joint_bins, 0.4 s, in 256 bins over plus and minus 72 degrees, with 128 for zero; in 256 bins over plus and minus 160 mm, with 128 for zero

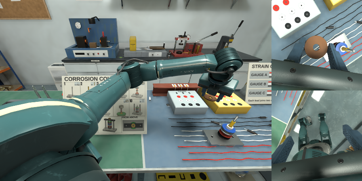R joints 132 30 -81 94 -49 114 -104, 335 -110 449, 0 0 -100, 0 -100 0, 110. L joints 87 22 -75 82 -118 89 57, 609 92 212, 47 1 -88, 1 -100 -1, 49. Torso joints 402. Base. Head 44 34. Camera 93 62 509, 60 57 -56, 69 -72 0

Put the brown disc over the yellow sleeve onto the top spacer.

128 128 128 128 128 128 128 255 126 105 123 111 121 121 130 92 128 128 128 128 128 128
